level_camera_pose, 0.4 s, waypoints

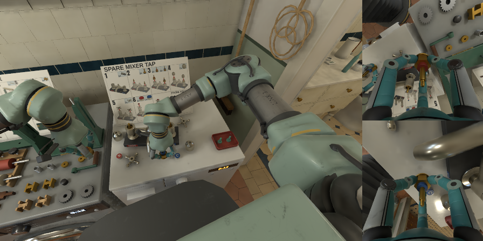R -74 583 322, 0 100 0, 72 0 70, 25, tips 0 -21 146, 18 10 146, -17 10 146. L -333 475 270, 0 100 0, -95 0 -30, 24, tips 0 20 146, 18 -10 146, -17 -10 147. Base. Head -22 49. Camera 1483, 0 75 66, 100 0 0
R481646331500600500572500570025t500500500i500500500m500500500 L417619318500600500405500470024t500500500i500500500m500500500 B500500500 E500500

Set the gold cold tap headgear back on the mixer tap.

R485626345500600500506500600010t500513494i483490490m517490490 L437615337500600500421500439009t499484493i484510491m519513489
